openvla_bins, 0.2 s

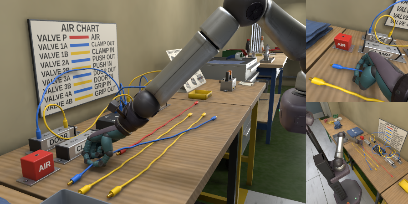R -171 184 764, -25 95 -18, -84 -12 53, 0, tips 18 36 106, 19 52 108, 6 45 63, -10 43 56, -22 42 51. Base. Camera 366, -2 -97 -24

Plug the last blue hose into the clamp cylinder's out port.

128 129 128 128 128 128 0 128 128 128 128 128 128 128 128 128 128 128 128 128 128 128 128 128 128
